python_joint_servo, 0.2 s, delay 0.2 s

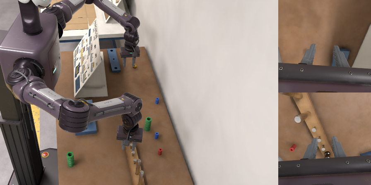R joints 105 39 -122 97 -66 9 56, 500 -211 152, 0 0 -100, -100 0 0, 34. L joints 99 71 -124 92 -64 2 37, 438 440 92, 0 -1 -100, -96 -29 0, 42. Torso joints 854. Base. Camera 515 -1118 1401, 0 71 -70, 99 8 8
right.servo_j([1.834, 0.682, -2.136, 1.684, -1.151, 0.156, 0.977])
right.gripper.move(0.034)
left.servo_j([1.721, 1.242, -2.159, 1.600, -1.117, 0.042, 0.642])
left.gripper.move(0.042)
torso.move(0.854)
base.move(0.000, 0.000, 0.000)

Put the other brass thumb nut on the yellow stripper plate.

right.servo_j([1.835, 0.684, -2.137, 1.686, -1.151, 0.156, 0.977])
left.servo_j([1.582, 1.129, -2.175, 1.221, -0.997, 0.201, 0.439])
